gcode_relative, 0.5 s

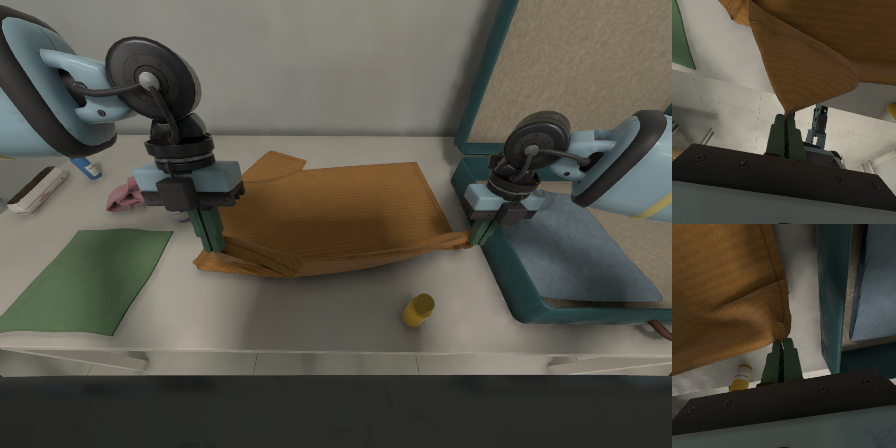R 461 -298 108, -16 -1 -99, 0 -100 1, 3. L 384 187 209, -36 1 -93, 0 -100 -1, 2. Base. Head 0 52. Camera 192 0 497, 62 0 -78, 0 -100 0

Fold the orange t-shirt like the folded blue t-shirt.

T1 G91 G1 X-36.0 Y0.2 Z-10.8 A-0.1 B-4.3 C-0.5 S5.3
T2 G91 G1 X-74.9 Y-7.9 Z-25.3 A-0.4 B7.9 C-0.1 S0.0
